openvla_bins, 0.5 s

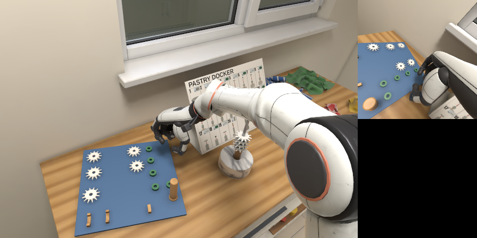R -37 101 833, -12 81 57, -76 -44 48, 19, tips 24 38 154, 24 95 156, 9 62 106, -14 57 94, -30 56 85. Base. Camera 725, 4 -76 -65

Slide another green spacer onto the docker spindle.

82 165 155 131 122 120 35 128 128 128 128 128 128 128 128 128 128 128 128 128 128 128 128 128 128
